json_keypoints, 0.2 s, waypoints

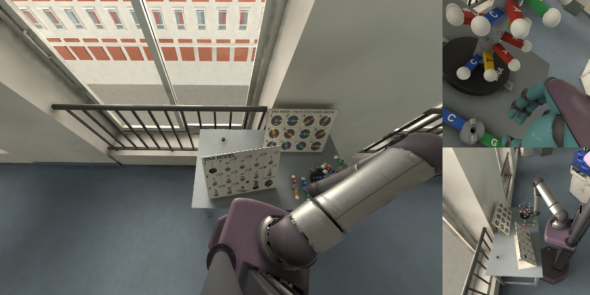R 381 -250 71, 9 4 -100, 36 -93 0, 21, tips 15 29 125, 23 65 125, 6 65 126, -10 40 66, -21 39 59. Base. Camera 6 176 923, 47 18 -86, 36 -93 0
{"arm": {"points": [370.7, -254.4, 190.8, 373.9, -230.6, 71.4, 388.9, -269.2, 71.3], "thumb": [14.9, 28.7, 124.5], "index": [23.3, 65.2, 125.5], "middle": [6.4, 65.1, 125.8], "ring": [-9.7, 40.2, 65.8], "little": [-21.4, 38.8, 59.4]}, "base": [0.0, 0.0, 0.000]}

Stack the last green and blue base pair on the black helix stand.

{"arm": {"points": [370.7, -240.8, 172.3, 373.2, -217.4, 52.8, 387.5, -256.7, 52.7], "thumb": [14.9, 28.6, 124.6], "ring": [-9.7, 40.3, 65.9], "little": [-21.2, 38.8, 59.5]}}
